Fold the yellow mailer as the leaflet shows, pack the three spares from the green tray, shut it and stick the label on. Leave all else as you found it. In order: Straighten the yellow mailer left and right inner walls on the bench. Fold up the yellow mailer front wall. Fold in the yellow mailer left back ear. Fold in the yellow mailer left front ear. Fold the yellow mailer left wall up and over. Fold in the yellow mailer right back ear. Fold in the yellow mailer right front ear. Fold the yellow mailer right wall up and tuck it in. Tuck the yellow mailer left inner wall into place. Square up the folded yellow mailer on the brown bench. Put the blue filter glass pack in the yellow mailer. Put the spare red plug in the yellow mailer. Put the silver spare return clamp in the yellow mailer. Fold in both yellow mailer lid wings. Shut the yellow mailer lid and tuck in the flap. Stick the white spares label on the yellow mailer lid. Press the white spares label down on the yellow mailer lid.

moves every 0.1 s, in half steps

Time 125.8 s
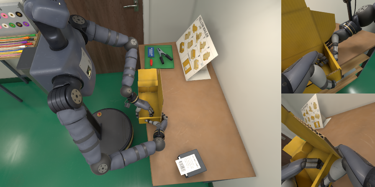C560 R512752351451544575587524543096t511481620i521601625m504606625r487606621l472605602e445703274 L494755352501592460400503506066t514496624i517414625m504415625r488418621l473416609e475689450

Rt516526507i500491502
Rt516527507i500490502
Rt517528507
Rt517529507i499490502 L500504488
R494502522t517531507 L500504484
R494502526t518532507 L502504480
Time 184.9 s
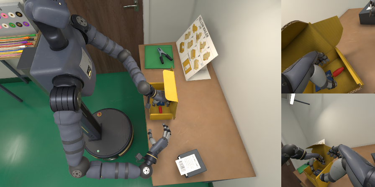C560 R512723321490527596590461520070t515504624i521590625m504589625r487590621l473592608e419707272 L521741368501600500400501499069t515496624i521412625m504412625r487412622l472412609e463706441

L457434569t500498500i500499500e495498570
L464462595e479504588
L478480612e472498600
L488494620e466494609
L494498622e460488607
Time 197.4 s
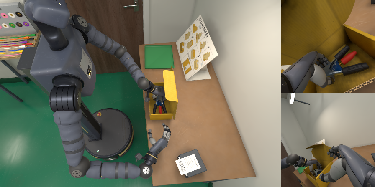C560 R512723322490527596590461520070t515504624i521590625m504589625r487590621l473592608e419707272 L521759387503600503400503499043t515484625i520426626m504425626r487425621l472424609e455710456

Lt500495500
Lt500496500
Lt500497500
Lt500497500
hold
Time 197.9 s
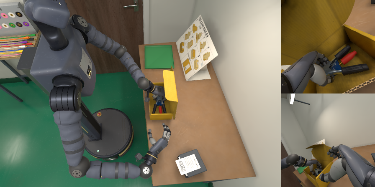C560 R512723322490527596590461520070t515504624i521590625m504589625r487590621l473592608e419707272 L521759387503600503400503499039t515480625i521426626m504426625r488425621l472423609e455710456

R500500502500504500500t500508500i500491500m500492500r500491500l500492501 L500484500t500499500i500505500m500504501r500505500l500505500
R504498502502508502500t500512500i500487500m500488500r500488500l500488501e490496496 L500454500
R504496504504510502500t500512500i500487500m500488500r500488500l500488500 L496424504496500502500t500498500i500501500m500502500r500505500l500505500
R504494504504512502500t500511500i500488500m500488500r500488500l500490500 L488404512494500504500t502483496i499506498m500502498r500503500l500503500
R504494504502512502500t500510500i500495500m500495500r500495500l500496500 L475410536494500504500t503470491i499514496m500506497r500501500l501500500e507480544
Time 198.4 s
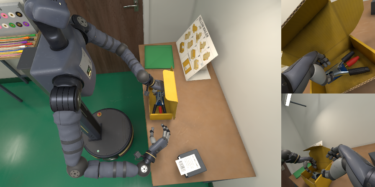C560 R513722322497525597591462513043t515517625i521575625m504575625r487576622l473577609e416707272 L520744388501600501400501499031t515475624i521429625m504429625r488431621l472429609e457708459

R504494506502512502500t500504500i500495500m500495500r500495500l500496500 L461430567t502473491l500499500
R504494506504512502500t500503500m500497500r500497500l500497500 L462458595t499511503i500496501m500500501
R504494506504512502500t500502499m500499500 L474480610
R506496506504512502500t500512497i500494499m500497499 L488490614498502502500
R506496504504512502500t500504500i500498500m500499500 L496494608492502500500r500499500e444466599
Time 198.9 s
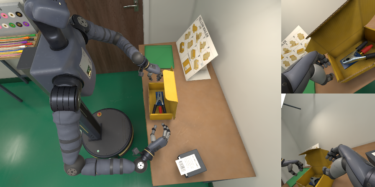C560 R515721324507522597593463501029t516526624i521569625m504570625r487570622l473573609e412709274 L513733412500600499400500500027t515473624i521431625m504431625r488431621l472428609e448703481

R506496504504512502500t500509498i500495499m500497499 L502492594482502496500e437462593
R506496504502510502500t499495502i500503501m500500501 L505490574472504494500e431464581
R506496506502510502500 L509486554462504491500e429466569
R508498504502508502500 L515482538450506487500
R510498504502508500500t500497500i500501500 L516482528444508485500
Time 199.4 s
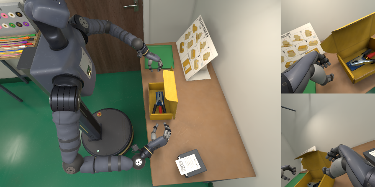C560 R517720325517520597593465491029t514525625i521569626m504569626r487570622l473572609e410710276 L515729430508593464400509503030t515475624i521431625m504431625r488430621l472428609e430693502

R512496504502508500500 L518484524442508485500
R510498504502506502500 L516486522450506487500
R506500504502504502500 L512488516464502491500
R504500502 L508492508474502494500e498474516
R504498500 L506494506478504494500e506468516
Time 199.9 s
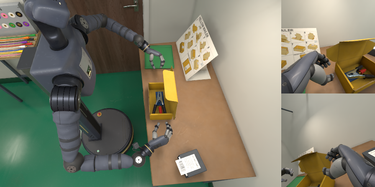C560 R520719326521518596593466486030t515524624i521569625m504569626r487570622l473572609e409711278 L519725433513573433402520502030t515475624i521431625m504431625r488430621l472428609e423686510

R504498500500502500500 L506494508480504494500
R504500502 L508496508480502496500
R504500502502502500500 L508496510478502496500e488526490
R506500502502502500500 L508494508474502494500
R506500502500502500500 L506494508474504492500
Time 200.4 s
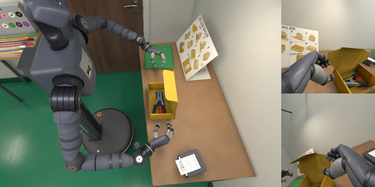C560 R521719326522518596593466485030t515524624i521569625m504569626r487570622l473572609e410712278 L521724435514559420403524500030t515475624i521431625m504431625r488430621l472428609e421688509

R506500502500502500500 L506492508474504492500
R506500502 L510492510468504493500
R510500502500502500500 L518492512458506489500
R516500504 L528492512454506487500
R518500504500502502500 L542494505462504491500
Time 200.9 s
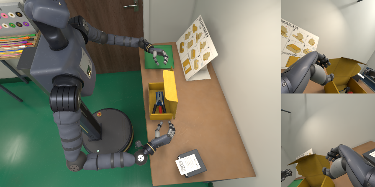C560 R523719327524518596592466483030t515524624i521569625m504569626r487570622l473572609e412713279 L525720437514528405405532495030t515475624i521431625m504431625r488430621l472428609e418709492

R518502504 L560498497478502494500
R518500502 L574502489490502498500
R518500504 L546502489
R516502504 L476498502e476496516
R514500504 L440496513502498500500
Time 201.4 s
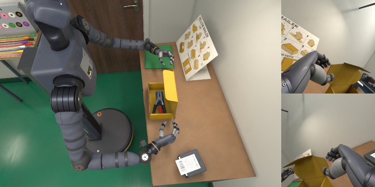C560 R529720327524518595593467483030t515524624i521569625m504569626r487570622l473572609e416713280 L533720437513517402406533493030t515475624i521431625m504431625r488430621l472428609e428712484

R512498506 L466496509
R516500504 L516500498
R522504502 L558506487
R520504502 L564506485
L534502491
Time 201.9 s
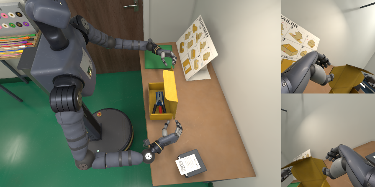C560 R533720328524518595593467483030t515524624i521569625m504569626r487570622l473572609e421714281 L539720435513517402406533493030t515475624i521431625m504431625r488430621l472428609e432712482

L506498500
hold
hold
hold
R504502498
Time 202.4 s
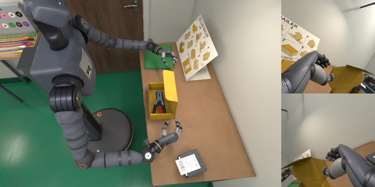C560 R533720329524518595593467483030t515524624i521569625m504569626r487570622l473572609e421714281 L540720435514517402406533493030t515475624i521431625m504431625r488430621l472428609e433711481

R502500498 L502502500
R500500500
R500500500
hold
hold
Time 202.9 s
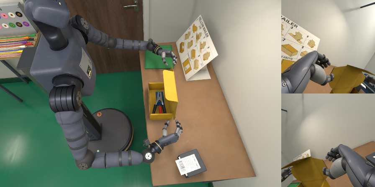C560 R533720328524518595593467483030t515524624i521569625m504569626r487570622l473572609e421714281 L540720436514517402406534493030t515475624i521431625m504431625r488430621l472428609e434711481

R504500516t500505500i500495500m500494500r500495500l499496500 L500500482t500494500i500503501m500504501r500505500l500505500
R509498532e510504508 L497500466
R511498538t500505500i500494500m500494500r500495500l500495500e514504508 L497500460t500494500i500504500m500505500r500505500l500505500
R511500534t500504500i500494500m500494500r500495500l500495500e512506510 L497500464500498500500t500495500i500507500m500506500r500505500l500505500
R506500522t500504500i500499500m500494500r500495500l500494500e508504508 L500500476t500496500m500506500r500505500l500505500
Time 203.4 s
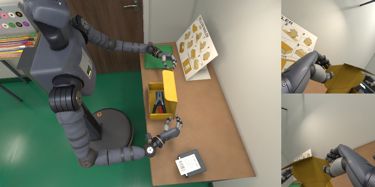C560 R536720336524518595593467483016t515530624i521562626m504561626r487563622l472566610e424715283 L540720427514517403406533492016t515468625i521437626m504438626r488437622l472435609e433713479

Rt500504500m500494500r500495500l500494500e502500502 Lt500496500i500506500m500506500r500505500l500505500
Rt500504500m500494500r500495500l500494500 Lt500495500i500507500m500506500r500505500l500505500
Rt500504500m500494499r500495500l500494500 Lt500495500i500507500m500506500r500505500l500505500
Rt500504500m500494499r500495500l500494500 Lt500495500i500507500m500506500r500505500l500505500
Rt500505500r500495500l500494500 Lt500495500i500507499m500505499r500505500l500505500
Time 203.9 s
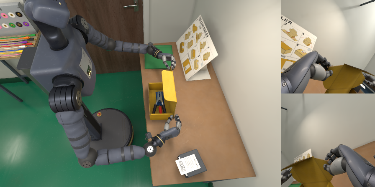C560 R536720336524518595593467483007t515536624i521563626m504553625r487556622l472557610e424715283 L540720427515517403406533492002t516463625i521444627m504446626r488444622l472442609e433713478

Rt500505500m501500500r500495500 Lt500497498i500504498m500501499r500508500l500508500
R496502500500502500500t500505500m500501500 L496500500500498500500t500492496i500506497m500501498
R486502504500510500500t500502499i500498499m500499499r500499500 L482500496500490500500t501487495i500508497m500501499
R474500510500518498500t500504498i500496499m500495498 L468500495500478500500i499508497
R466498517500522498500t501508496i500494498m500494497 L458498491500474500500i499509497e428520503
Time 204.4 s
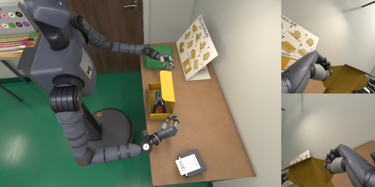C560 R533720337533518593591466474001t515540624i521561625m504552625r487551622l472553610e419717285 L536720426525517405407533482000t516460624i521445626m504448625r488451622l472450609e426715479

R466498521500524500500t501510496i500494498 L458498485500474498500t500490497m501503499e430518497
R470498522502522500500i500496499m501495498 L462500479500474498500
R476498526502522500500m501495498 L466500471500474500500
R478498530502522500500 L469500466500474500500
R479498532500522500500m500495498 L471500464500474500500
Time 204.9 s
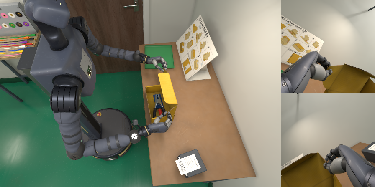C560 R527720342551518584584467456001t517539624i521559624m504553625r487552622l472553610e405720293 L529720423546518413414533461000t516459624i521444626m505448625r488452622l472450609e409720476

R481498536500522498500 L473500460500472498500
R483498538500522498500t499514495 L477500456500474498500
R487498540502520500500 L483500452498474500500
R491498540502518500500 L487500452500474500500t501491497i499511496m500503498
R497500538500520500500t498507498i500497499m501497499 L491500452500474500500
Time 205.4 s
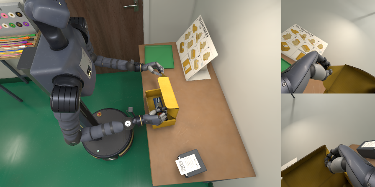C560 R523720351569517570571467438000t517547621i521559624m504549624r487552622l472553610e396724312 L524720413568517429428533439000t516459624i521444626m505448625r488452622l472450609e399726457

R499500532498520500500t499501500 L495498458500476500500
R498500520500514500500t499502499i500498499m500499500 L500498472500484500500i500510496r500502499
Rt498495502i500500501m500501501r500499500
Rt498497502i500499501
Ri500498501 L500500500
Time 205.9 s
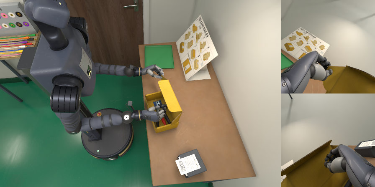C560 R523720354575517564566467432000t516544623i521558625m504550625r487551622l472553610e393725328 L524720409575517436434533432000t516460624i521445626m504448625r487452622l472450609e395728441

Rt499499501i500496500
Ri500495500
Ri500495500
R500500500i500494500
Rt500503499i500497499
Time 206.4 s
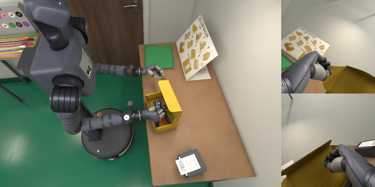C560 R523720354575517564566467432000t516542624i521554627m504550625r487551622l472553610e393725328 L523720408575517436434533432000t516460624i521445626m504448625r487452622l472450609e395728441

Rt500504498i500497498m500499499
R498500502t500504499i500498498m500499500 L498498500
Ri500500499 L496498500
R498498502i500500499 L496498500
Rt500504499i500501499m500501500
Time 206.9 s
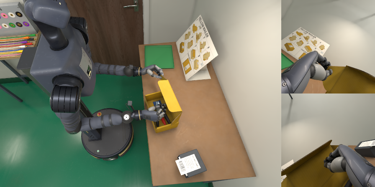C560 R523720355575517564566467432000t515542625i521551626m504549625r487551622l472553610e393725328 L523720409575517436434533432000t516460624i521445626m504448625r487452622l472450609e394728441

Ri500501499
Rt500503499i500501499
Ri500501499
Ri500501499
R498500500 L498496498
R496498502
L498498500t500491497m500504498r501503499
